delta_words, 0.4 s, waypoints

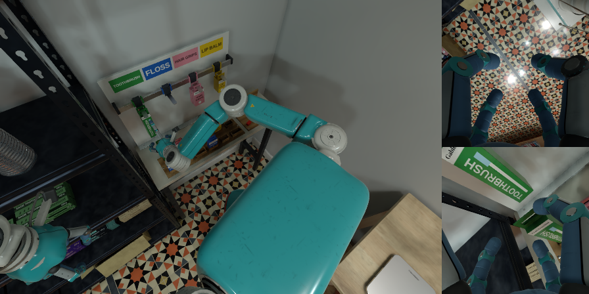R -255 758 486, -52 48 71, 27 88 -39, 124, tips 0 -98 105, 33 0 123, 0 39 123, -33 0 123. L -289 459 26, -1 100 0, 66 0 75, 48, tips 0 31 123, 30 0 124, 0 -30 124, -30 0 124. Base. Camera 976, 1 86 52, 100 -1 0

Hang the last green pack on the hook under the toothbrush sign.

R right 9 down 42 near 13 cw 1 tipright 1 close 1t500499500i500500500m500501500r500500500 L right 0 open 1t500500500i500500500m500500500r500500500 B500500500
